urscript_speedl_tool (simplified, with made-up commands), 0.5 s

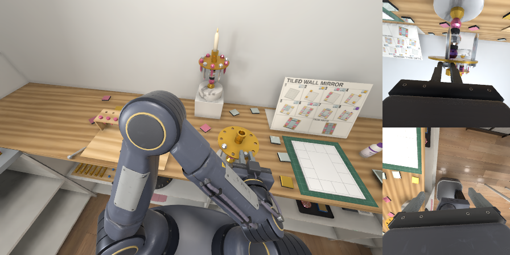R 498 312 -1, 0 100 0, 7 0 -100, 110. L 193 438 252, 19 31 93, -98 1 20, 19. Base. Head 8 49. Camera 1504, 0 75 66, 100 0 0

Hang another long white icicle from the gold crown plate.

right: speedl(in_tool([0.000, 0.000, 0.000, 0.00, 0.00, 0.00]), a=5)
right: rq_move(0)
left: speedl(in_tool([0.005, 0.000, 0.001, 0.13, 0.00, 0.04]), a=5)
left: rq_move(221)
set_base([0.000, 0.000, 0.000])
set_head([0.00, 0.00])
